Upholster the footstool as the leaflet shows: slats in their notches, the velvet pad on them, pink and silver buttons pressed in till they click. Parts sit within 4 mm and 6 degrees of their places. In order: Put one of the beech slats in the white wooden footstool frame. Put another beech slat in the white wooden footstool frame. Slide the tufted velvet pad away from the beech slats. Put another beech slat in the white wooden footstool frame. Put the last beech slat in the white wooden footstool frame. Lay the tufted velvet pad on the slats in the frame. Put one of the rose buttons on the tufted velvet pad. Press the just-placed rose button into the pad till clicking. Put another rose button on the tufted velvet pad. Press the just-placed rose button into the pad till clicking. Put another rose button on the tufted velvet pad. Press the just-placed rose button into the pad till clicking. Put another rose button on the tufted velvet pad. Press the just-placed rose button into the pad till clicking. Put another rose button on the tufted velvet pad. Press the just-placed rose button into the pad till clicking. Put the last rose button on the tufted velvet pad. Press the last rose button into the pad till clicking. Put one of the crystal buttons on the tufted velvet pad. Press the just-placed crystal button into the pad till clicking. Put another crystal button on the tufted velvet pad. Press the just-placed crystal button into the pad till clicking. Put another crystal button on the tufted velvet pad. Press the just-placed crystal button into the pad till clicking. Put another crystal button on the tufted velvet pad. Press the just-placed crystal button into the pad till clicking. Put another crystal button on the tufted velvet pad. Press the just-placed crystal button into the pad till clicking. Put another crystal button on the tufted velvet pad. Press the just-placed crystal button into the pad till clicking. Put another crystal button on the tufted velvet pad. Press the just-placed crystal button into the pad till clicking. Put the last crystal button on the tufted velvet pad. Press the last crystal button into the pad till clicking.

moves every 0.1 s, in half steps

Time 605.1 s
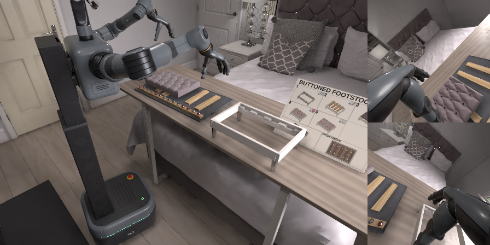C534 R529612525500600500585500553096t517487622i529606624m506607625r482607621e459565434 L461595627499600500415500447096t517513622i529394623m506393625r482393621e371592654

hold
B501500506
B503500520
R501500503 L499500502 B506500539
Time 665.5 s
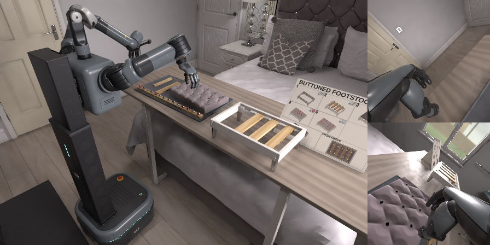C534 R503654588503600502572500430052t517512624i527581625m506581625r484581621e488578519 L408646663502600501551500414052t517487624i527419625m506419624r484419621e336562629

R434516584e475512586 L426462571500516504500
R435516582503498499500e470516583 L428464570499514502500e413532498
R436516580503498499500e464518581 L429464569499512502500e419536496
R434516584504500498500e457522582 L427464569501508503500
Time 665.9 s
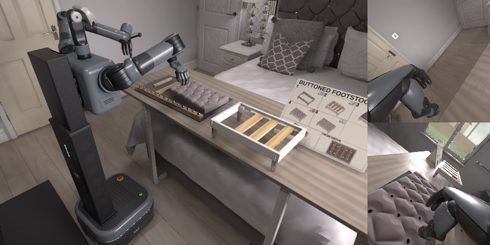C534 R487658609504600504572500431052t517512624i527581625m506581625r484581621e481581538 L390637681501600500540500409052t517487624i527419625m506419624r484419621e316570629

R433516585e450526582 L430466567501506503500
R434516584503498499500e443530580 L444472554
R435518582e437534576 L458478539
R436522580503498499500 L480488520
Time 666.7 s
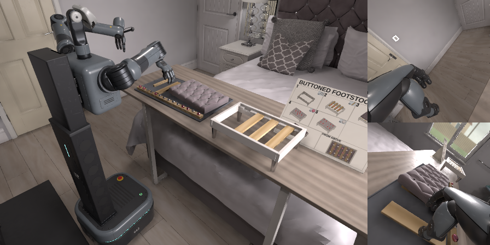C534 R463670638505600505573500431052t517512624i527581625m506581625r484581621e456597566 L378631692500600500539500408052t517487624i527419625m506419624r484419621e306573626

hold
R501500498501500498500
R501500498
hold
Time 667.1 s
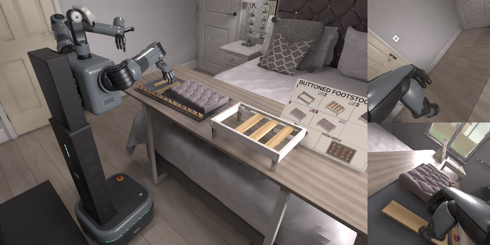C534 R463670638506600505573500431052t517512624i527581625m506581625r484581621e455598567 L378631692500600500539500408052t517487624i527419625m506419624r484419621e307573626

hold
R503514507500498500500
R505532510
R505546510502498501500
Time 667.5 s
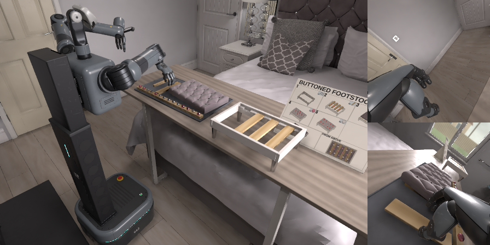C534 R464675640505600505573500432052t517512624i527581625m506581625r484581621e453601568 L378631692500600500539500408052t517487624i527419625m506419624r484419621e307573626

R503552507502496501500
R501544503
R500532500e490514505
R501518498
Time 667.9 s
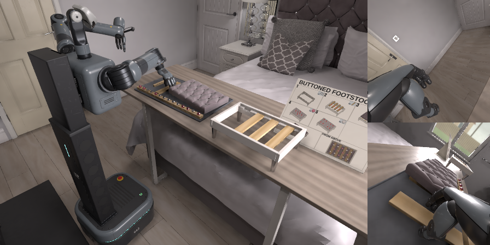C534 R464683640505600506574500433052t517512624i527581625m506581625r484581621e451607569 L378631692500600500539500408052t517487624i527419625m506419624r484419621e307573626

hold
hold
hold
Rt500507500i499495500m500495500r500495500 L500500500
Rt500512500i499489500m500489500r501489500
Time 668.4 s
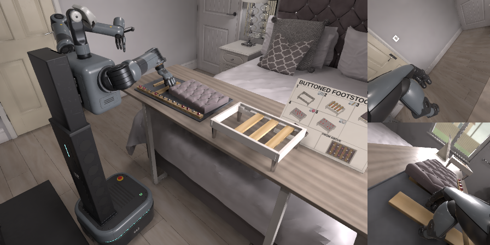C534 R464683640506600506574500433047t517516624i526578625m506580624r485578621e451607569 L378631692500600500539500408052t517487624i527419625m506419624r484419621e307573626

Rt500512500i499488500m500488500r501488500
Rt500503500i500498500m500498500r500495500
Rt501515496i500493498m500499499r500498499
Rt503531490i499484495m500497498r500496499
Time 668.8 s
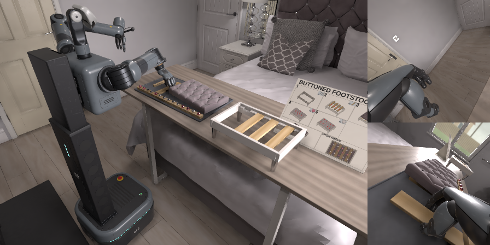C534 R465683640505600506574500433037t517521624i526574625m506575624r485573621e451607569 L378631692500600500539500408052t517487624i527419625m506419624r484419621e307573626

Rt504539485i498478493m500492498r500494499
Rt504536486i498477493m500491498
Rt504539484i498474492m500488497r501493498
hold
R499494502
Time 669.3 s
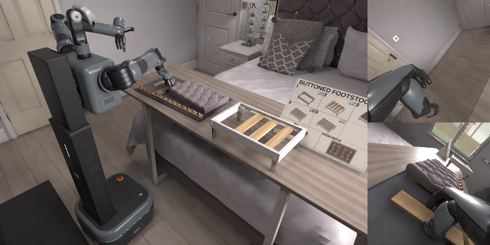C534 R464683640505600506574500433033t517523623i526573625m506574624r485573621e451607569 L378631692500600500539500408052t517487624i527419625m506419624r484419621e306573626

R497480501t505538485m500490498
R502456497t505536486i498476493
R505434492t504535487i498477494m500491498r500494499
R518424476t504533488i498479494m500492498
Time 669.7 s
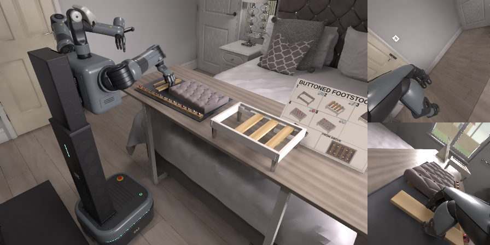C534 R465675640505600506574500433034t516523623i526573625m506573624r485573621e454601567 L378631692500600500539500408052t517487624i527419625m506419624r484419621e306573626

R532426454t504531489r500495499
R546438437t504530490i498480495m500493498e566434445
R556454424497502501500t503529491i498481495e565442437 L503500499
R560468418496502500500t503528491e562456433
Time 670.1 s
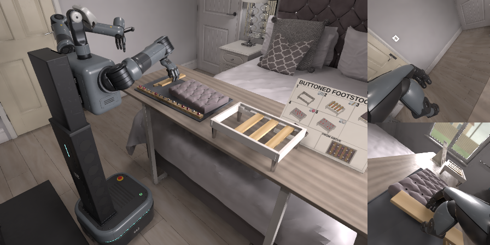C534 R474661627505600506574500433034t517523623i526573625m506574624r485573621e468588556 L378631692500600500539500408052t517487624i527419625m506419624r484419621e307573626

R560478418i499482495e557464430 L498498499
R562486416496502500500e551472428
R562488416494502498500t503529491i498481495e544476428
R560488418494502498500t504531489i498480494
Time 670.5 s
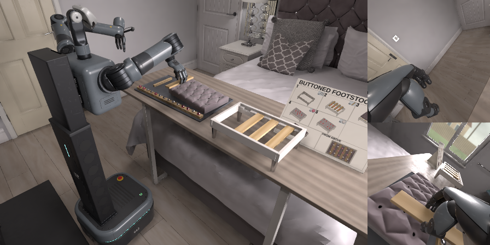C534 R488657609507600504574498432034t517523623i526573625m506574624r485573621e480581540 L378631692500600500539500408052t517487624i527419625m506419624r484419621e306573626

R562490416494502498500
R562492416
R560490418496502500500t504533488i498479494m500492498
R560490418494502498500e517488425
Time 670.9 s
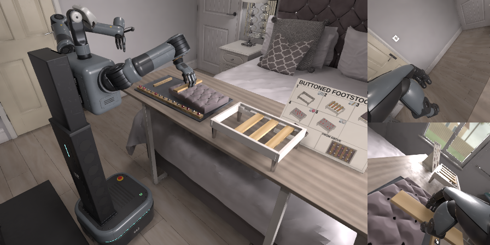C534 R502655590507600501573495432034t517523623i526573625m506573624r485573621e487578522 L378631692500600500539500408052t517487624i527419625m506419624r484419621e306573626

R560490418495502497500e513488425 L500500500
R560490418495502497500e511494424
R559492419495502497500e508500424
R560492418495502497500e504504424
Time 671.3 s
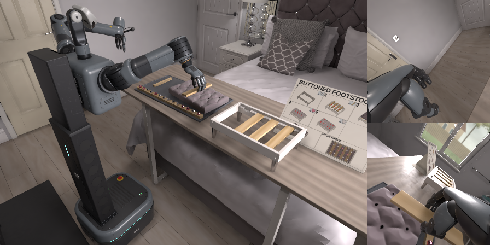C534 R515653572510599497572491431034t517523623i526573625m506573624r485573621e490577505 L378631692500600500539500408052t517487624i527419625m506419624r484419621e306573626

R560490418e500504426
R561490420496500500500
R561490420494500498500
R560492418495502497500
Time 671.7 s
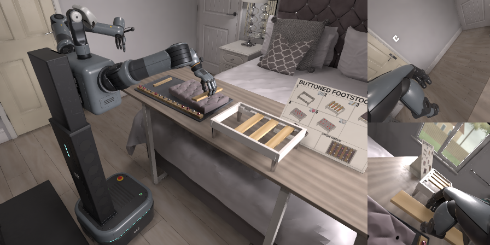C534 R529651553511599494572488431034t517523623i526573625m506573624r485573621e489578488 L378631692500600500539500408052t517487624i527419625m506419624r484419621e306573626

R559490419
R560490418497502498500
R563492417495502497500
R562492419
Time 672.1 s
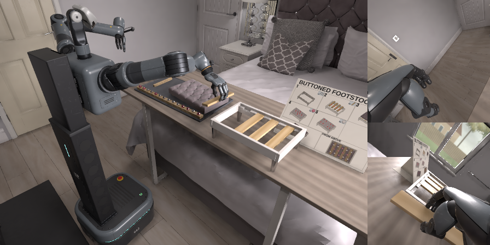C534 R543649535512599491570485431034t517523623i526573625m506573624r485573621e486582474 L378631692500600500539500408052t517487624i527419625m506419624r484419621e306573626

R562492419497500498500
R558494421
R558498421499502497500
R550508434
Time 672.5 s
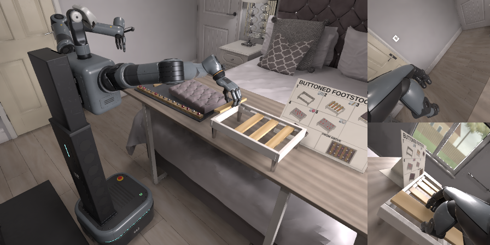C534 R556648517513599489570484430034t517523623i526573625m506573624r485573621e482585465 L378631692500600500539500408052t517487624i527419625m506419624r484419621e306573626

R534522455
R517524478
R505512492
R500502500
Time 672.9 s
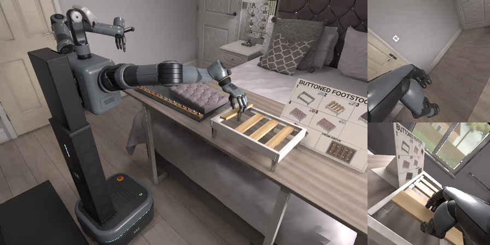C534 R561652510513599489570483430034t517523623i526573625m506573624r485573621e481586463 L378631692500600500539500408052t517487624i527419625m506419624r484419621e306573626

hold
hold
hold
R500500500
R497502501500496500500
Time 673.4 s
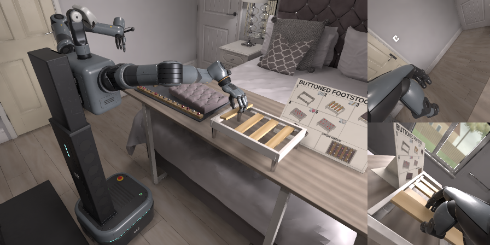C534 R561652510513599489570483430034t517523623i526573625m506573624r485573621e481586463 L378631692500600500539500408052t517487624i527419625m506419624r484419621e306573626

R494504501500494500500
R496508500
R500510500
R502510501
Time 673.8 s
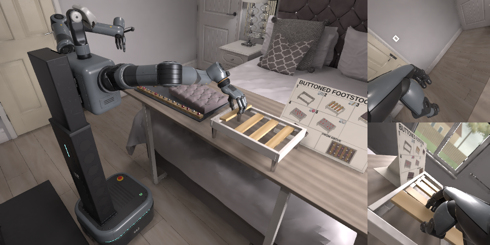C534 R561654510513599490571483432034t517523623i526573625m506573624r485573621e481586462 L378631692500600500539500408052t517487624i527419625m506419624r484419621e306573626

R502510501
R502510501
R501508503
R501506503
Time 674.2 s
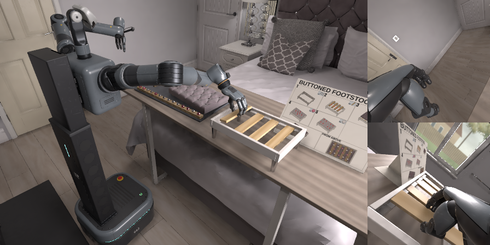C534 R561656511513599490572483432034t517523623i526573625m506573624r485573621e482587463 L378631692500600500539500408052t517487624i527419625m506419624r484419621e306573626

R502504501501500498500
R500504500503500495500
R498506499506500494500
R497508498505500496500
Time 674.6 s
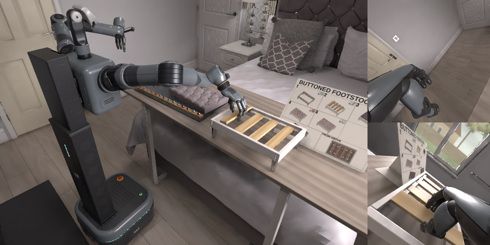C534 R562657511516598492571483432034t517523623i526573625m506573624r485573621e481587463 L378631692500600500539500408052t517487624i527419625m506419624r484419621e306573626

R498508496504500498500
R498510499
R497510501501500498500
R496506502
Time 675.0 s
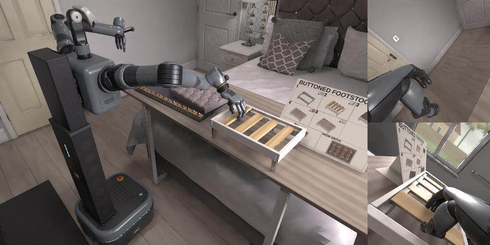C534 R561660511518598494571483431034t517523623i526573625m506573624r485573621e481587462 L378631692500600500539500408052t517487624i527419625m506419624r484419621e306573626

R495504504
R498502503506500506500
R501502498510500511500
R502502497513498513500
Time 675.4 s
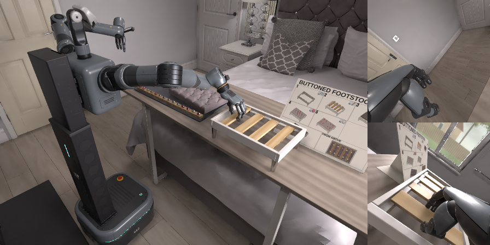C534 R561660511515599496571487431034t517523623i526573625m506574624r485573621e481587462 L378631692500600500539500408052t517487624i527419625m506419624r484419621e306573626

R502502497515500514500
R502504497511500509500
R504504498507500504500
R501504498503500502500
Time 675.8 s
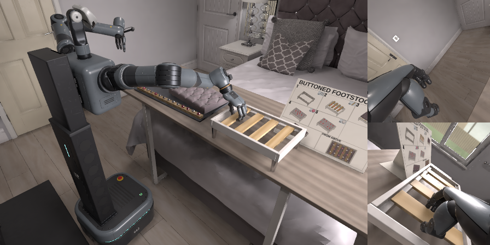C534 R561662511506600506572499431034t517523623i526573625m506573624r485573621e480587460 L378631692500600500539500408052t517487624i527419625m506419624r484419621e306573626

R500504500
hold
hold
Rt503525492i499484496m500494499r500496499
Rt501509498i500494499m500498500r500499500
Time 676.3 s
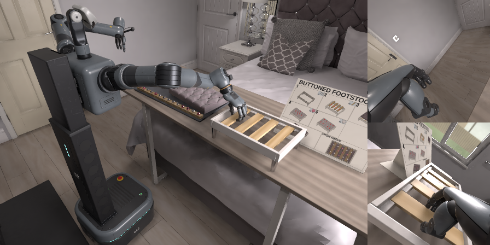C534 R561662511506600506572500431034t517523623i526573625m506573624r485573621e480587460 L378631692500600500539500408052t517487624i527419625m506419624r484419621e306573626

Rt500499500i500501500m500501500r500501500
Rt500499500r500502500
Rt500499500i500502500m500502500r500502500
Rt500499500i500502500m500503500r500503500
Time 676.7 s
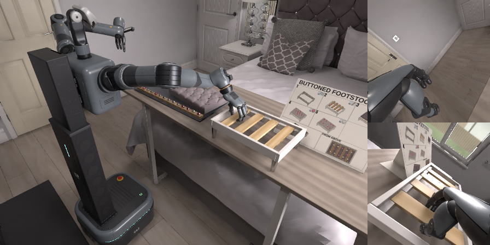C534 R561662511506600506572500431038t517520623i526575625m506575624r485575621e480587460 L378631692500600500539500408052t517487624i527419625m506419624r484419621e306573626

Rt500494500i501506500m500506500r500505500
Rt500490500i501508500m500507500r499507500
Rt500493500i500505500m500504500r500504500
Rt500497500i500501500m500501500
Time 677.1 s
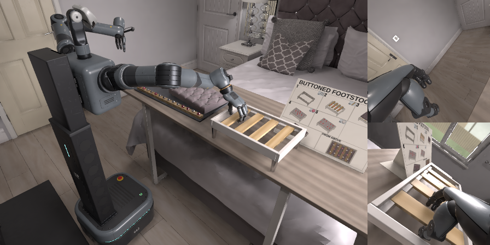C534 R561662511506600506572500431053t517512623i527582625m506582624r484581621e480587460 L378631692500600500539500408052t517487624i527419625m506419624r484419621e306573626

Ri500498500m500499500
hold
R500496500i500499500
R500476500
R500456500
R498444499
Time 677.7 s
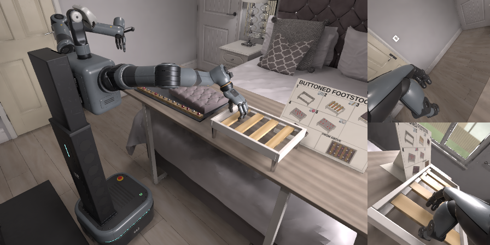C534 R561657511506600506572500431052t517512623i527581625m506581624r484581621e479587459 L378631692500600500539500408052t517487624i527419625m506419624r484419621e306573626

R500442500
R500464500
hold
hold
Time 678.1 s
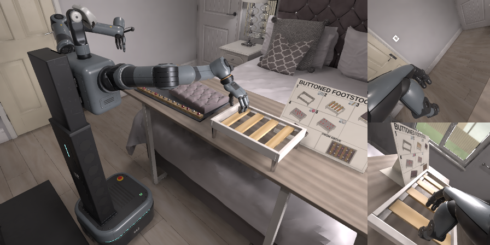C534 R561649511506600506572500431052t517512623i527581625m506581624r484581621e478587458 L378631692500600500539500408052t517487624i527419625m506419624r484419621e306573626

hold
R487500516t500498500i500503500m500503500r500503500 L504502500t500503500i500497500m500497500r500498500
R474498533t500492500i501509500m500509500r499509500 L511504502t500509500i501492500m500492500r499492500
R459500552t500487500i501514500m500514500r499514500 L514506504t500514500i501487500m500487500r499487500
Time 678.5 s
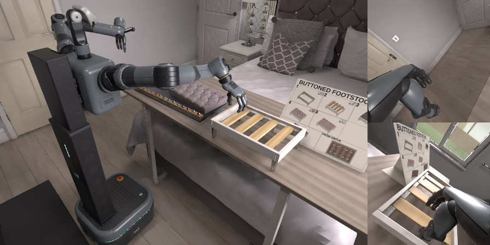C534 R558649514506600506572500431058t517509624i527584625m506585624r484585621e478586459 L379632692500600500539500408058t517490624i527416625m506416624r484416621e308573627

R449502567499500502500t500483500i501513500m500516500r499516500 L517508506t500517500i501486500m500484500r499484500
R442500575501500503500t500483498i501514499m500517500r499515500 L521510509498500499500t500517498i501487500m500483500r498483500
R439500580504502505500t501488498m500512500r499509500 L522510507497498498500t500512498i501491499m500487500
R437500579505502508500i501507499r499506500 L522510507495496497500i501493498r499493500
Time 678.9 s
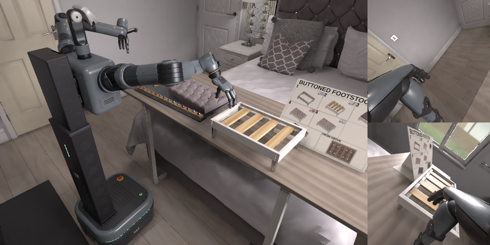C534 R546650530505600507572502430096t517490622i529602624m506605625r482604621e482585465 L384634693501600499539499408096t517511623i529397625m506396625r482395621e312572629

R436500580505502508500i500504499 L522510507493496496500
R437500579506504509500r500502500e519484548 L522508510493496496500
R438500581506504509500e517480554 L522508510493496496500
R439498580506502509500 L521510509492494495500
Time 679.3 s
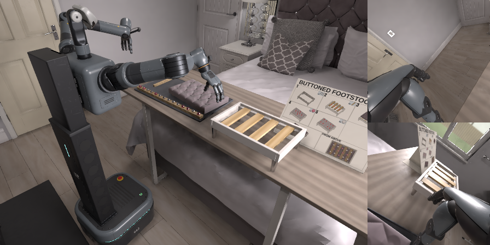C534 R532650549499599512569509429096t517487622i529604624m506607625r482607621e486582475 L389636695504600493542492410096t517513622i529398625m506393625r482393621e318572631

R437500579507502512500 L521510509492494495500
R439500580507504512500 L522508507492496495500
R439500580508504510500 L522510507492496495500
R439500580510504511500e506486561 L521510509492494495500
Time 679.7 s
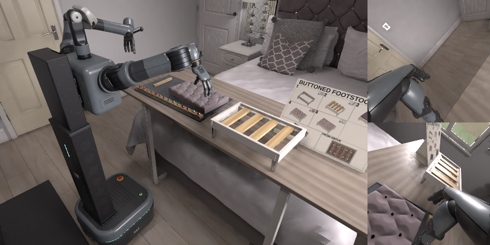C534 R518650567492598517567518428096t517487622i529604624m506607625r482607621e489580488 L394638696508599487545484412096t517513622i529398625m506393625r482393621e324572633

R440500578510504511500 L522510507492494495500
R440498578508504510500 L522510507491494496500
R439502580507504512500 L521510509491494496500
R439502580510504511500 L521510509492494495500
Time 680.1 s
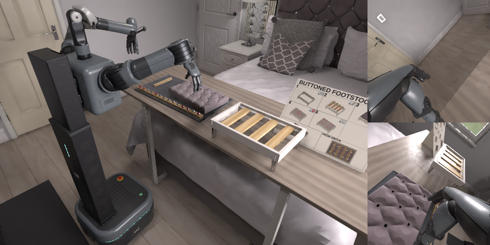C534 R504650585485596524562528427096t517487622i529604624m506607625r482607621e490578503 L399640698512597480549476416096t517513622i529398625m506393625r482393621e330573635

R440500578510504511500e492494564 L522510507492494495500e528502504
R439498580508504510500 L522508507492494495500
R438498581508502510500 L522508507492496495500
R439502580508502510500 L521510509492496495500
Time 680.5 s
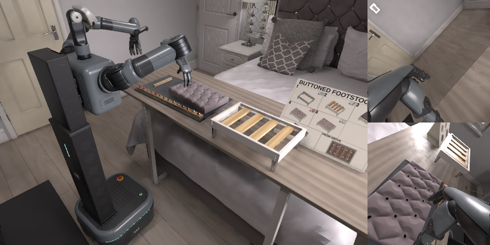C534 R490650603479593530558537427096t517487622i529604624m506607625r482607621e488578518 L404642699517595473551468420096t517513622i529398625m506393625r482393621e337575636

R439502580507504507500 L521510509493494496500
R438500581507504507500 L522510507493496496500
R436500580507502507500e470506569 L522510507493496496500
R437500579507502507500e465506568 L522510507495496497500
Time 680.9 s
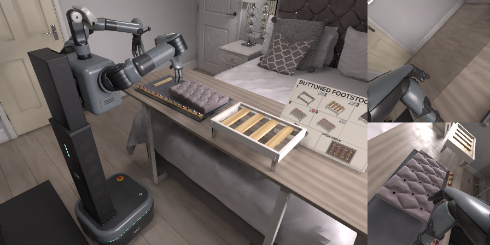C534 R476651621474590535553544428096t517487622i529604624m506607625r482607621e483580534 L409645701521593469553462424096t517513622i529398625m506393625r482393621e343578637

R439498580506502506500e461512568 L522508507495496497500
R440500578e454516571 L522510507
R445500574e449518567 L520510506
R453498562503500499500e451512557 L518506505
